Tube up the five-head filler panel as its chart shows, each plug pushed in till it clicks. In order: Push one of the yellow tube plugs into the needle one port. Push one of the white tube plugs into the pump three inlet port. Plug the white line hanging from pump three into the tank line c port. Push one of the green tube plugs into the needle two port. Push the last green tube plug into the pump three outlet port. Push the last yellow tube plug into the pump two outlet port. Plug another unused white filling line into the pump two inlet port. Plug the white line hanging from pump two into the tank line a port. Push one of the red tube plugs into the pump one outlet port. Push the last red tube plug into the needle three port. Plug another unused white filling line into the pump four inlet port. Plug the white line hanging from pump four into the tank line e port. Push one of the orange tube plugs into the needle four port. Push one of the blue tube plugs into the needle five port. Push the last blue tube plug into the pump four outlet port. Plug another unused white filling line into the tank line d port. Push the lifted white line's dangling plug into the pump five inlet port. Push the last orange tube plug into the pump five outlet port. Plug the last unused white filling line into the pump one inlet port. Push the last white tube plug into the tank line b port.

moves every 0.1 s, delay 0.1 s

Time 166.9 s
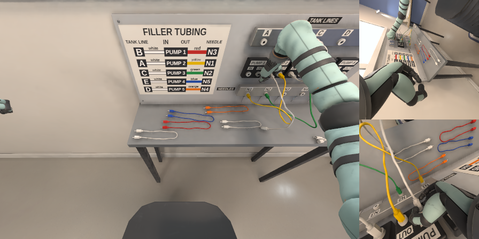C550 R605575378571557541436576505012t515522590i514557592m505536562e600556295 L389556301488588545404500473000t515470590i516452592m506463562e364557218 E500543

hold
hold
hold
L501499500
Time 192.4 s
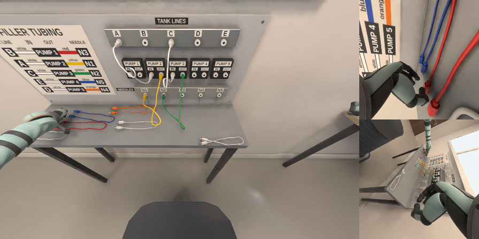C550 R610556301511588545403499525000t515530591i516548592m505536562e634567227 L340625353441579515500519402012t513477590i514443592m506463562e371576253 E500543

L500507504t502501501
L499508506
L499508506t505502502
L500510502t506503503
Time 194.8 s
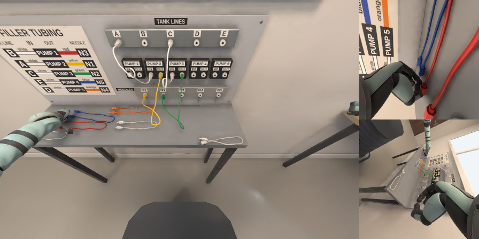C550 R609556301511588545403499525000t515530591i516548592m505536562e633567228 L340627355441579515500519402000t508463588i516457592m506463562e372578255 E500543

L498501501t507498500i501507497m500500498
Lt508494497i502510493m500500497
Lt507491496i502510493
Lt507490495m500500497
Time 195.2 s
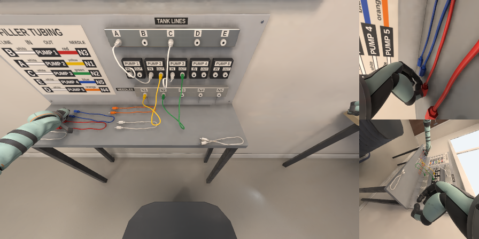C550 R610556301511588545403499525000t515530591i516548592m505536562e634566227 L341627355441579515500519402000t509464588i517460590m506463560e373578255 E500543

Lt506492497i501507495
Lt506492496i502508494m500500497
hold
L500499499t506493496i503507494m500500497
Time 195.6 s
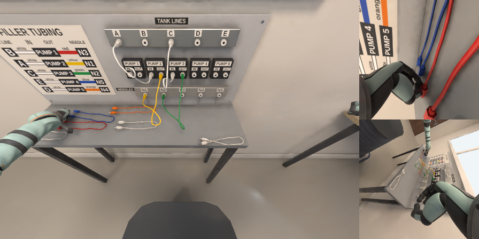C550 R610556301511588545403499525000t515530591i516548592m505536562e634566227 L341627355441579515500519402000t510462587i517462589m506463557e373578254 E500543

hold
Lt505494496m500500498
Li503506495m500500498
Lt505495496i503505495
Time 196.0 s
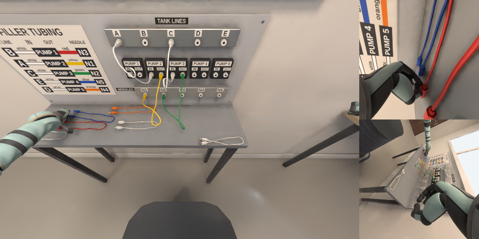C550 R610556301511588545403500525000t515530591i516548592m505536562e634566227 L341627355441579515500519402000t510462587i517463589m506463554e373578254 E500543

Lt503501499i502497499m500500501
Lt502512503i500485503m500502504
Lt501518504i500478504m499500505
Lt501518504i498481504m499500505
Lt502515503i498490501m500500505
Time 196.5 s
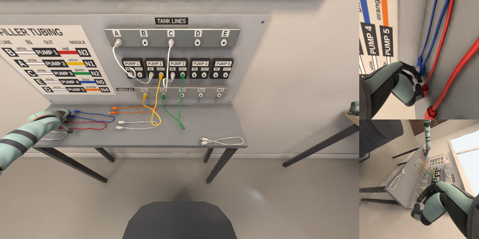C550 R610556301511588545403499525000t515530591i516548592m505536562e634566227 L341626355441579515500519402004t510472588i518446592m505464558e373578255 E500543

L499501499t504510502m500500504
L499500498t506507502i499500500
L499498497t507505502i499501500
L499495498t508503502
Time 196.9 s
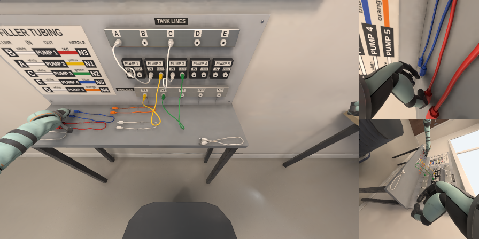C550 R610556301511588545403499525000t515530591i516548592m505536562e634566227 L341626355441579515500519402016t511480589i516441592m505464562e372577254 E500543

L499492498t507501501i499501500
L499493499i499501500
L500495499t500498501
Lt497497500
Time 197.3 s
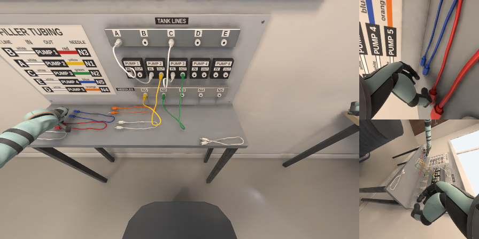C550 R610556301511588545403500525000t515530591i516548592m505536562e634566227 L341624355441579515500519402016t518482590i515442592m505464562e372576253 E500543

L500498499i500501500
Lt497498500
hold
Lt499499500
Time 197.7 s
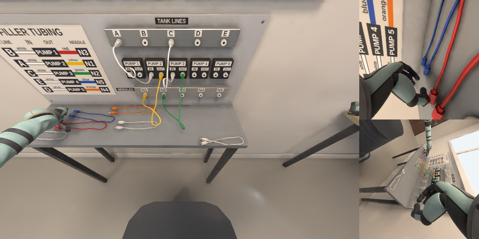C550 R610556301511588545403500525000t515530591i516548592m505536562e634566227 L341623355441579515500519402013t514479591i514443592m505464562e372576253 E500543

hold
L500498497500499500500
L498498489500493500500
L497499483501489501500
L499502488501492501500
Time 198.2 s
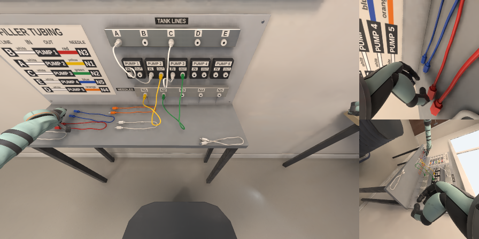C550 R610556301511588545403500525000t515530591i516548592m505536562e634566227 L340623351440579510509519402012t514478591i514443592m505464562e371577251 E500543

L500506495500497500500
L499506499
L499503500
L499502503
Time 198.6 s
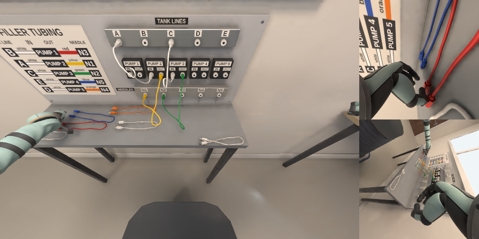C550 R610556301511588545403499525000t515530591i516548592m505536562e634567227 L340625350439579509511519403012t513477590i514443592m505464562e372579251 E500543

L499502507
L499503508t502501501
L499504509
L498507509t504500502
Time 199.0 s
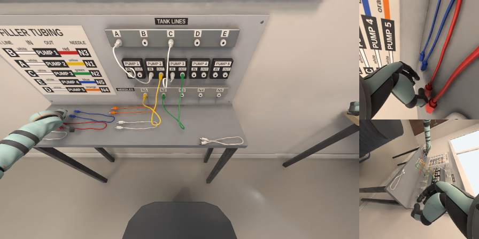C550 R609556301511588545403499525000t515530591i516548592m505536562e633567228 L339625353439579508511519402012t511478589i514443592m505464562e373580255 E500543

L499509507t505501502
L500510502
L501512498t506498501i500504500
Lt506496501i500505500
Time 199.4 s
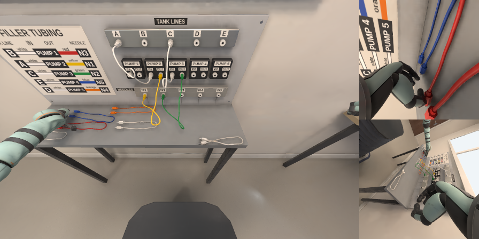C550 R609557302511588545403499525000t515530591i516548592m505536562e633567228 L340627355439579508511519402010t508476589i514444592m505464562e374581257 E500543

Li500505500
Li501506500
Li501506500
Lt508499502i501506500
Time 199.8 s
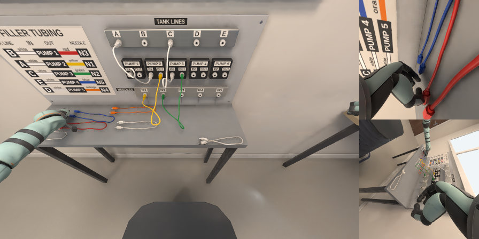C550 R609556302511588545403499525000t515530591i516548592m505536562e633567228 L340627355439579508511518402004t507473589i515450592m505464562e374581257 E500543

Lt508498502i501506500
Lt508498502i501506499
Lt507497502i500504499
Lt508496501
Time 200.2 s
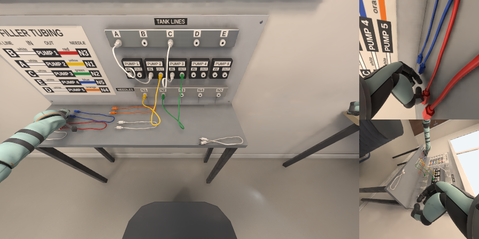C550 R609556301511588545403499525000t515530591i516548592m505536562e633567228 L340627355439579508511518402000t507471589i516457592m505464562e374581257 E500543

hold
Lt507496501
Lt507496501
Lt507496501
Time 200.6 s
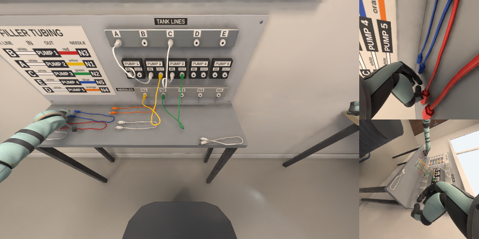C550 R609556301511588545403499525000t515530591i516548592m505536562e633567228 L340627355439579508511518402000t508467590i516457592m505464562e374581257 E500543

Lt507500501
Lt507497499i501504498m500500499
L498501501500500500500t508492496i502508495m500500497
Lt508488494i502511492
Li502508494m500500497
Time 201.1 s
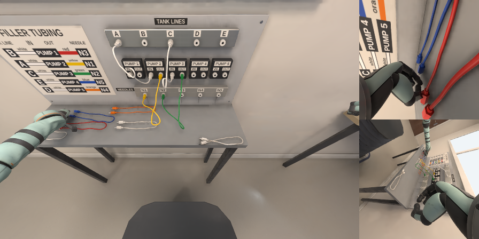C550 R609556301511588545403499525000t515530591i516548592m505536562e633566228 L340627354439579507511518402000t510465589i517461590m505464560e374581257 E500543

Lt506494498i501503498m500500497
Lt505501502i500496502
Lt505502502m500499500
L499499499500500500500t505500500i501499500m500500502
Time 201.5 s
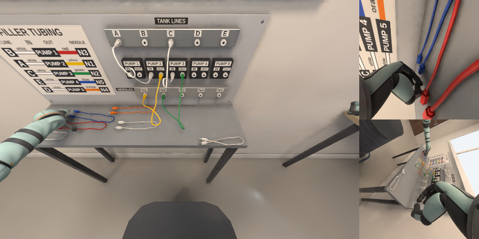C550 R610556301511588545403499525000t515530591i516548592m505536562e634566227 L340627354439579507511518402000t509463589i517460590m505463557e374581256 E500543

Lt506494496i502506496m500500501
Lt505491494i502508494m500500498
Lt505492495i502507495
Lt505495497i502504497m500500497
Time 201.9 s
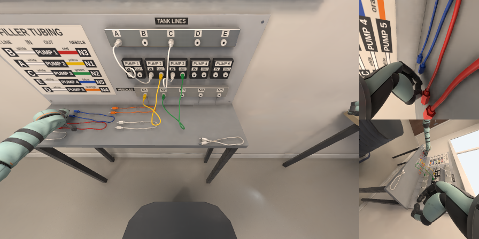C550 R610556301511588545403499525000t515530591i516548592m505536562e634566227 L340627354439579507511517402000t510462588i517461589m505463557e375581256 E500543

Lt504499499i501499500
Lt503502500i501496501m500500499
Lt503511503i500487503m500501503
Lt502517504i500482504m500500505
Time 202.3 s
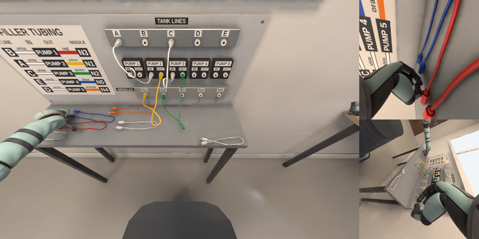C550 R610556301511588545403499525000t515530591i516548592m505536562e634566227 L340627354439579507511518402000t510463587i518459589m505463555e374581256 E500543

Lt501517503i499483503m500500505
Lt502515502m500499505
Lt504511501i499496500m500500503
L499501498501500500500t506508501i499500499
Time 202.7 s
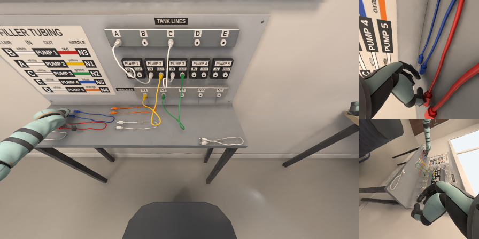C550 R609556301511588545403499525000t515530591i516548592m505536562e633567227 L340626354439579507511518402013t509478589i517441592m505463561e374580256 E500543

L499499498502500500500t508505502
L499496499t508504502i498501500
L499493499t508502502
L500493499t506500501i499501500
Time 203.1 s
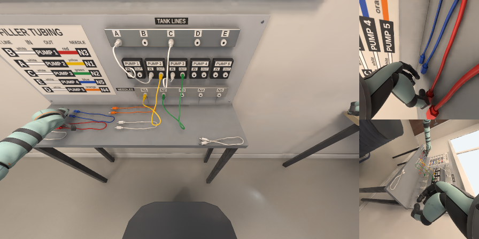C550 R610556301511588545403499525000t515530591i516548592m505536562e634566227 L340625354439579508511519402017t515482590i515441592m505464562e374579256 E500543

L500495499t503498500
L500496499t498496500i500502500
Lt496497500
hold
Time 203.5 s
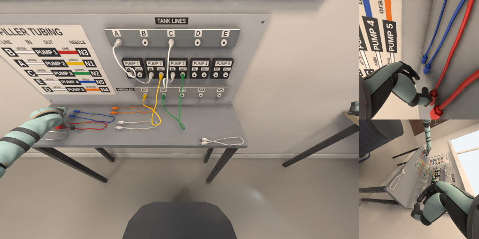C550 R610556301511588545403500525000t515530591i516548592m505536562e634566227 L341623354439579508511519402014t518480591i515443592m505464562e374579255 E500543

hold
L500493499t498501500i499498500
L501488498501501499500t499503500i499496500
L506487494503505496500t499508500i499491499
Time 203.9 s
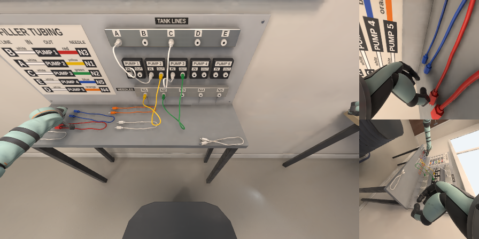C550 R610556301511588545403500525000t515530591i516548592m505536562e634566227 L341622354439579509511519403014t514479591i514443592m505464562e373578254 E500543

L510490490505509493500t499511501i499488501
L508494492504507495500t499510501i499490501
L503497496502503498500
hold
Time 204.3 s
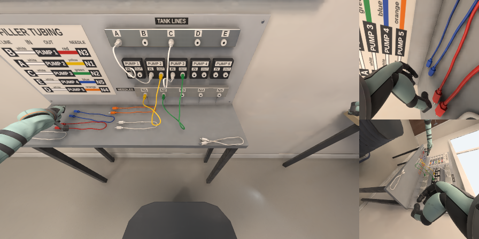C550 R610556301511588545403499525000t515530591i516548592m505536562e634567227 L344619352446582518503524403030t513490592i513431593m505464562e370574249 E500543

hold
hold
hold
L500499501t500503503i500497503
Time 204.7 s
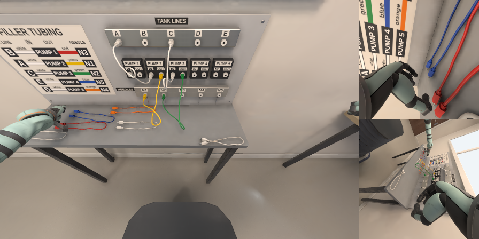C550 R610556301511588545403500525000t515530591i516548592m505536562e634566227 L344619352446582519503524403033t513492592i513430593m505464562e370574248 E500543

L500499504t500507508i500491509
L501498506t500511512i500487512
L501498506t499515508i500486507
L500499506t502512503
